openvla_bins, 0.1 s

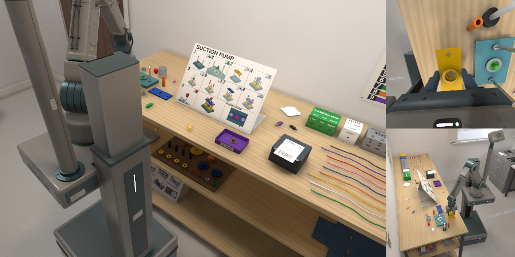R -345 -255 1396, -8 79 61, 60 -45 66, 53. Base. Camera 751, 7 -78 -62

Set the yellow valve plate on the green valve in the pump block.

139 110 131 128 128 128 100 128 128 128
